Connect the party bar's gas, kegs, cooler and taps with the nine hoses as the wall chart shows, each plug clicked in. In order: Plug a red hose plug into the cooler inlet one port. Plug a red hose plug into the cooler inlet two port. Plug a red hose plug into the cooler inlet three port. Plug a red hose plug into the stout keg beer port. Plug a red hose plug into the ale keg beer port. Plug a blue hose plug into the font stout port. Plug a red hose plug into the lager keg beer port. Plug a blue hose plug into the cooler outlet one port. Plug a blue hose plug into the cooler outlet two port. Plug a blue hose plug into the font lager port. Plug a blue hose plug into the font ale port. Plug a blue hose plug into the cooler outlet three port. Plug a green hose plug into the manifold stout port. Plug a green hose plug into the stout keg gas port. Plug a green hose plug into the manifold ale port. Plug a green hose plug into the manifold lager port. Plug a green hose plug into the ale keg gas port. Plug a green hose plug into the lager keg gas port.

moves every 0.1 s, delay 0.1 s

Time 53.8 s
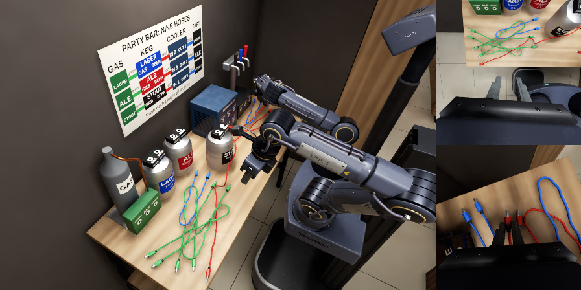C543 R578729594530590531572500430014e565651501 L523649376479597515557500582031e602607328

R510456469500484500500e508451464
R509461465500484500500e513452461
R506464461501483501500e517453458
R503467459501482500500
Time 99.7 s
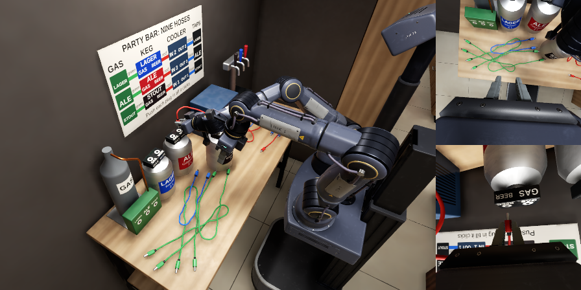C543 R456675476432545558435500424014e567626466 L505653400477597512547500588031e582595348

R502505501
R501505501
R501505501
R502504501
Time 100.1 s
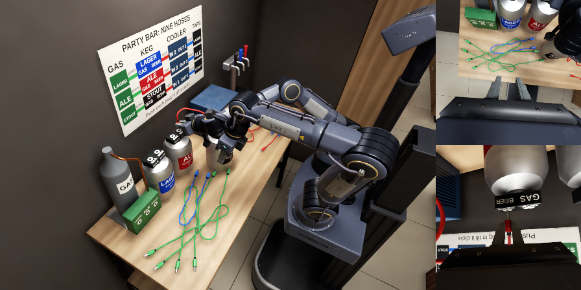C543 R456678476432545558435500424014e567627466 L505653400477597512547500588031e582595348

R502504500
R501505500
R501505500
R502505501
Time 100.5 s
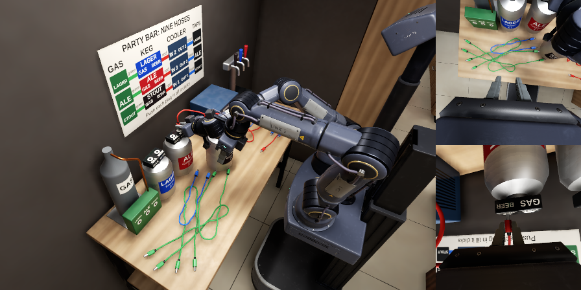C543 R456680476431544558436500424014e566628466 L505653400477597512547500588031e582595348

R502506501
R502508501
R502508501
R502508501
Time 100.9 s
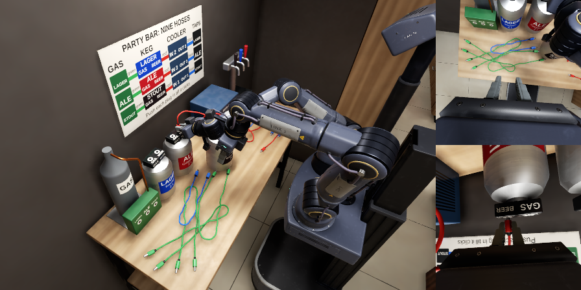C543 R456682476431544558436500424014e566628466 L505653400477597512547500588031e582595348

R502510502
R501512502
R501513502
R501510502
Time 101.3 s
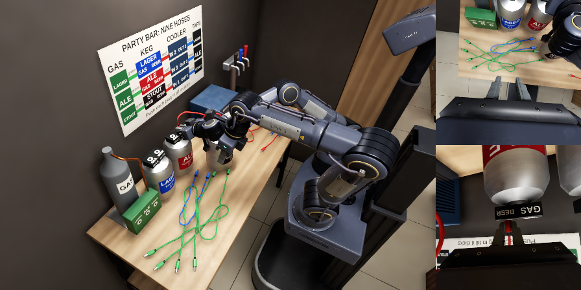C543 R456683476431543558436500424014e565629466 L505653400477597512547500588031e582595348

hold
hold
R501505502
R501501502
R501498502
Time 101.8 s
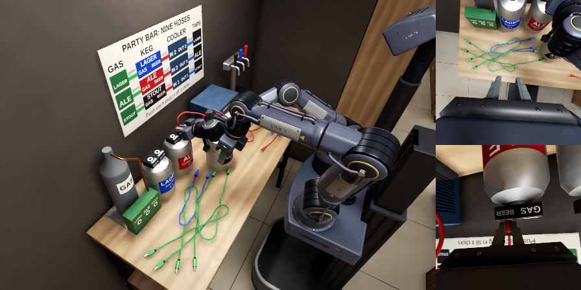C543 R456683476431543558436500424014e565629466 L505653400477597512547500588031e582595348

R502497502
R502496502
hold
hold
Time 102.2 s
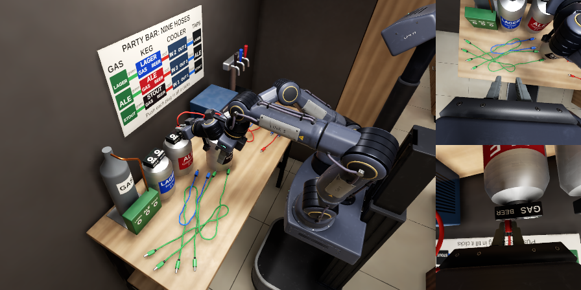C543 R456683476432545557436500423014e566629466 L505653400477597512547500588031e582595348

R502499500
hold
R502499500500500500500
hold
R502499501500500500517
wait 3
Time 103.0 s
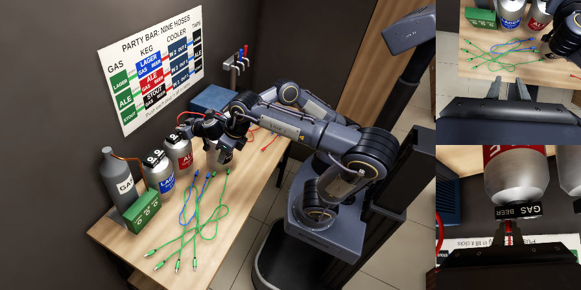C543 R456683476431545558436500423014e565629466 L505653400477597512547500588031e582595348

R502499500
hold
hold
R501499500
hold
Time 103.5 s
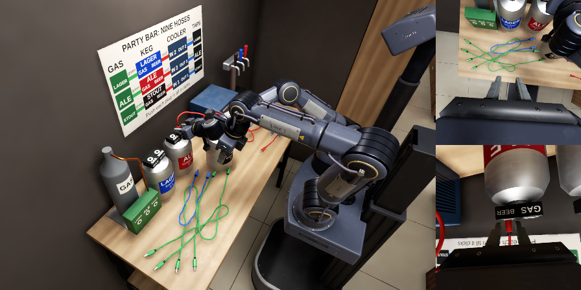C543 R456683476432545558436500424031e566629466 L505653400477597512547500588031e582595348

hold
R509493495
R516487490
R520484485
R520486483500498500500
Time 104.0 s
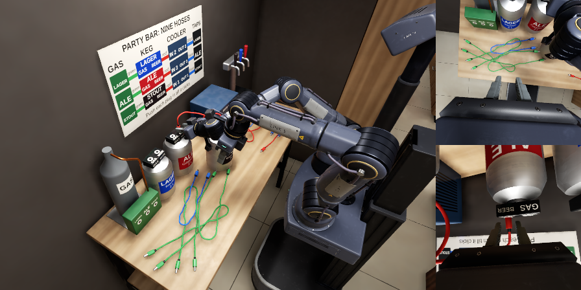C543 R459681474431545557436500423031e568626466 L505653400477597512547500588031e582595348

R519488481500491500500
R518489481500485501500
R520490479501482501500 L502499501
R522492476501481501500
